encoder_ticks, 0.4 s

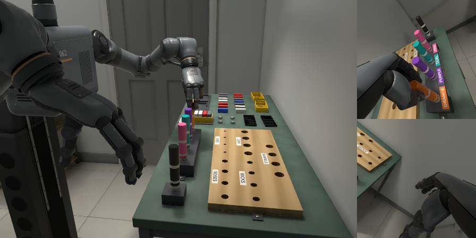R joints -15 56 43 135 69 -95 16, 406 -450 213, 0 0 -100, 100 0 0, 96, tips 17 -13 122, 29 106 123, 6 107 125, -18 107 121. L joints 23 61 -18 133 81 -74 -11, 467 137 123, 2 -1 -100, -39 92 -2, 15, tips 16 -30 123, 25 -62 124, 6 -61 124, -14 -43 56. Torso joints 654. Base. Camera 589 -787 412, -17 92 -34, 99 17 -3
1881,2681,2536,3587,2833,969,2226,96,17,-13,122,29,106,123,6,107,125,-18,107,121,2306,2744,1843,3561,2968,1210,1928,15,16,-30,123,25,-62,124,6,-61,124,-14,-43,56,654,0,0,2048

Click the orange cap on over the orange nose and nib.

1881,2681,2535,3587,2832,969,2226,96,17,-13,122,29,106,124,6,107,125,-18,107,121,2303,2743,1839,3560,2965,1213,1926,16,17,-29,123,25,-64,124,6,-63,124,-14,-43,55,654,0,0,2048
